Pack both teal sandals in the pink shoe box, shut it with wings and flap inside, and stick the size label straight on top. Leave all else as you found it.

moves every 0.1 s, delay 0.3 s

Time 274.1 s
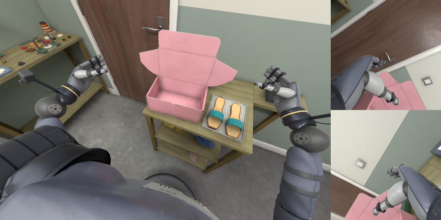C555 R588566337435485574575500566096t515488623i521606624m504606625r487607622l472604602e588623223 L439566355585485550549489413096t515512623i521394624m504394625r487393622l472396602e409618244

hold
hold
R498496497503500496500t500508501i500492501m500492500r500492500l500494503 L512503500501503504500t500492501i500508501m500508500r500509500l500506503 B500500500
R496492495506500491500t500512501i500488501m500488500r500488500l500491505 L526507500501505509500t500489501i500512501m500512500r500512500l500509505
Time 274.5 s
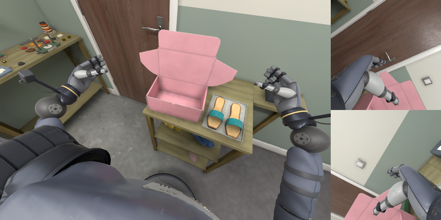C555 R588566337435485574575500566096t515488623i521606624m504606625r487607622l472604602e588623223 L438566355585485550549489413096t515512623i521394624m504394625r487393622l472396602e409618244

R494490494509499488500t500508501i500488501m500488500r500488500 L537509499502508513500t500493501i500512501m500512500r500512500
R494488493510499486500t500505500i500496500m500495500r500495500l501494503 L544510499503509515500t500495500i500504500m500505500r500505500l500506503
R494487492511499485500m500501500r500497500l501497501 L547511499503510516500t500496500i500501500r500503500
R494487491511499485500t500510501i500497500m500499500 L547512499502510516500t500484501i500506501m500502500
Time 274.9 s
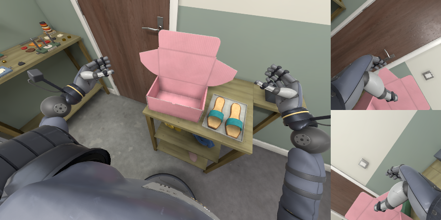C555 R587564336433486573575489566084t515497624i521595626m504597625r488597622l472598606e590622221 L446568355589492545545494411084t515503624i521405626m504403625r487403622l472402606e408617245

R497491489507499484500t500502500i500499500m500497500 L546512499502510516500t500496500i500501500m500501500
R501496487503499482500t500509500i500496500 L547511498503510516500t500487500i500507500m500506500
R508505486497499483500t500497500i500501500l499503499 L547511498503510516500t500506499i500498499m500501500
R513513486492500485500t500497500i500501500 L547511499502509517500
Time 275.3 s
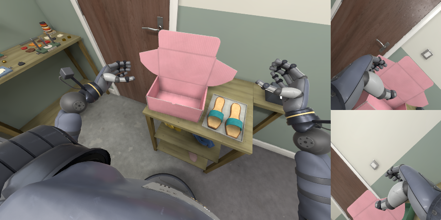C555 R584559332430491570568463563075t515503625i521592626m504594625r488593622l473591608e601616216 L466574354594512532531507405070t515494625i521410626m504407625r488407622l472407608e405617252

R515517487488500486500 L547511499502509517500
R516518487487500486500 L547511499502510516500
R517518487486501487500 L547512499502510516500
R516519487486501487500 L548512499503510516500
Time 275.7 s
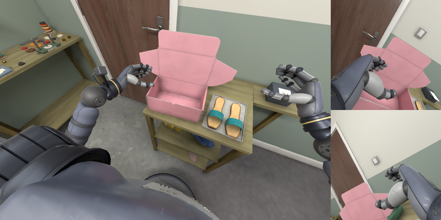C555 R588563326430512570557452566074t515503625i521592626m504592625r488593622l473592608e617600205 L486580353592534519515516402072t515496624i521409625m504409625r488407622l472407608e406618267

R516519487486501487500 L548511499503510516500
R517519488486501486500 L548511498502510516500
R516519488486501486500e507460490 L548511498502510516500
R516519488487501487500 L549512498503510516500
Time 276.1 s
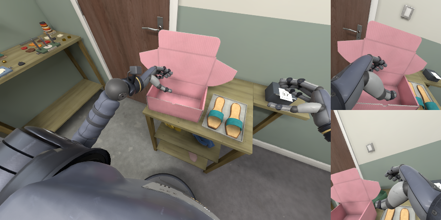C555 R595572320436540565549456575075t515502625i521592626m504592625r488593622l473593608e627578194 L507586352584554508495521402074t515498624i521409625m504408625r488407622l472407608e412617286

R516520488487501487500e503469494 L549512498503510516500
R516520488486502486500e501482496 L549512498503510516500
R516520488486502487500 L549512498502509516500
R516519488486501487500 L548513497502509516500
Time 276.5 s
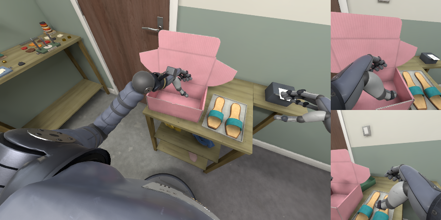C555 R602581315447564556542463583075t515502625i521592626m504592625r488593622l473593608e631560189 L527592351569573499476521405074t515498624i521409625m504408625r488407622l472407608e427614304

R516519488486501487500 L545515496503508516500
R515520488486501486500 L541518494504506517500
R515521488487501486500 L536522492504504518500
R515520488487501487500 L532524490505502518500
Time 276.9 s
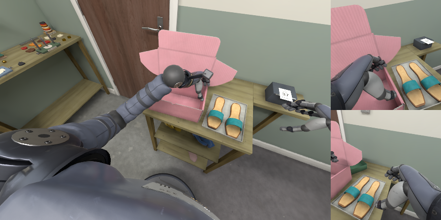C555 R610590309463583541538473589075t515502625i521592626m504592625r488593622l473593608e631555188 L547598350548587493458516411074t515498624i521409625m504408625r488407622l472407608e447609317

R515521488486501487500 L528527488505500517500
R515521489486501487500 L525528487505499517500
R514520490487501487500 L523528488505499517500
R514519490487501488500 L522527489505499517500e533485498
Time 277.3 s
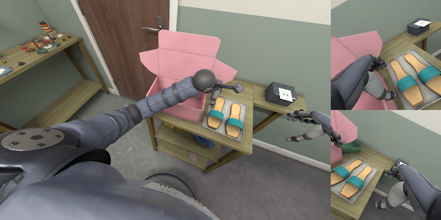C555 R617600303481595524535484592075t515502625i521592626m504592625r488593622l473593608e632548190 L562608347523597497450509414074t515498624i521409625m504408625r488407622l472407608e465603321

R512516491490501490500 L518522490504499514500e526481503
R508511494493501492500 L513515493503500510500e519482504
R503506497496501496500 L506508497e510490502
Le503497501
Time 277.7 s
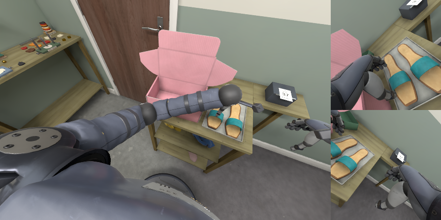C555 R624609298499600505534496594075t515502625i521592626m504592625r488593622l473593608e633533198 L571620342498600504450503413074t515498624i521409625m504408625r488407622l472407608e480599319

L499500500
L500499499500500500500
hold
hold
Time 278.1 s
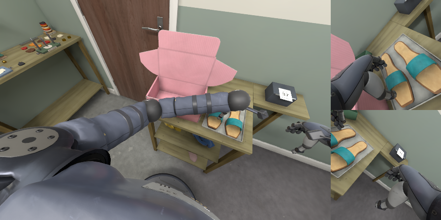C555 R626611297504600500535499594075t515502625i521592626m504592625r488593622l473593608e633530202 L573624341492599506450501414074t515498624i521409625m504408625r488407622l472407608e485594320

L500510500t500495500i500505500m500504500r500504500l501504501e498498503
L500519500t500494500i500506500m500505500r500505500e496497505
L500523501500499500500t500494500i500506500m500505500r500505500l500505501e496496505
L500521501t500494500i500506500m500505500r500505500l500506500e497496504
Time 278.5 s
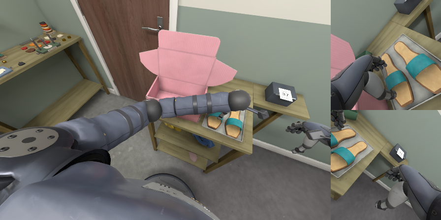C555 R626611297504600500535498594075t515502625i521592626m504592625r488593622l473593608e633530202 L573625340491599506450501414073t515497624i521410625m504409625r488408622l472408608e485593321

L500519500t500495500i500505500m500505500r500505500l500506500e497499502
L500515500t500495500i500505500m500505500r500505500l500505500
L500509500t500496500i500505500m500505500r500505500l500506500
Lt500496500i500505500m500505500r500505500l500506500
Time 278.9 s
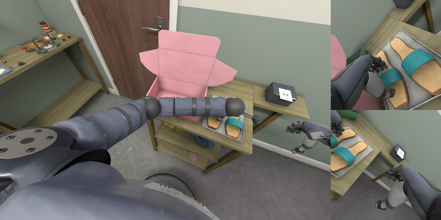C555 R626611297504600500535499594075t515502625i521592626m504592625r488593622l473593608e633530202 L573633341491599506451501413059t515490624i521417625m504415625r488414622l473415609e484592322

Lt500496500i500505500m500505500r500505500l500505500
Lt500496500i500505500m500505500r500505500l500505500
Lt500496500i500505500m500505500r500505500l500505500
Lt500496500i500505500m500505500r500505500l500505500
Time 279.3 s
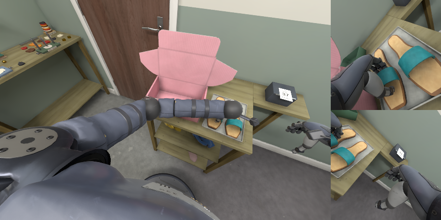C555 R626611297504600500535499594075t515502625i521592626m504592625r488593622l473593608e633530202 L573636341491599506451501413048t515485624i521423625m504421625r488420622l473422609e484593322

Lt500496500i500505500m500505500r500505500l500505500
Lt500496500i500505500m500505500r500505500l500505500
Lt500496500i500505500m500505500r500505500l500505500
Lt500496500i500505500m500505500r500505500l500505500
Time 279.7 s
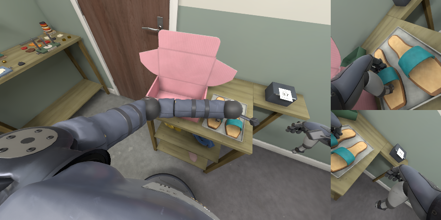C555 R626611297504600500535498594075t515502625i521592626m504592625r488593622l473593608e633530202 L573636341491599506451501413037t515481624i521429625m504428625r488427622l473428609e484593322

Lt500496500i500505500m500505500r500505500l500505500
Lt500496500i500505500m500505500r500505500l500505500
Lt500501500i500499500m500505500r500505500l500505500
L499498500m500505500r500505500l500505500
